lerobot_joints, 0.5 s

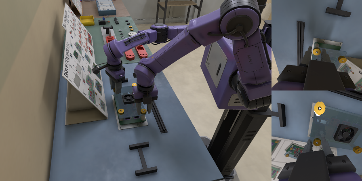R joints 85 6 100 62 -58 -118 -121, 572 11 75, 0 0 -100, -60 80 0, 34. L joints 154 2 17 117 -2 -47 141, 438 152 76, 0 0 -100, 97 23 0, 34. Torso joints 657. Base. Camera 478 766 696, 0 -77 -64, -100 -2 3
{"right_j1.pos": 85.4, "right_j2.pos": 5.9, "right_j3.pos": 99.6, "right_j4.pos": 62.4, "right_j5.pos": -58.2, "right_j6.pos": -118.5, "right_j7.pos": -121.3, "right_grip.pos": 36, "left_j1.pos": 154.4, "left_j2.pos": 2.4, "left_j3.pos": 17.2, "left_j4.pos": 116.7, "left_j5.pos": -2.2, "left_j6.pos": -46.8, "left_j7.pos": 141.2, "left_grip.pos": 36, "t1.pos": 656.6, "forward.pos": 0.0, "left.pos": 0.0, "turn_left.pos": 0.0}

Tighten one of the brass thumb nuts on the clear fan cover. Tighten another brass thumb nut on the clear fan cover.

{"right_j1.pos": 86.6, "right_j2.pos": 5.9, "right_j3.pos": 97.7, "right_j4.pos": 62.2, "right_j5.pos": -57.1, "right_j6.pos": -117.0, "right_j7.pos": -105.6, "right_grip.pos": 0, "left_j1.pos": 153.0, "left_j2.pos": 6.3, "left_j3.pos": 19.3, "left_j4.pos": 116.7, "left_j5.pos": -8.6, "left_j6.pos": -48.1, "left_j7.pos": 130.2, "left_grip.pos": 0, "t1.pos": 657.0, "forward.pos": 0.0, "left.pos": 0.0, "turn_left.pos": 0.0}
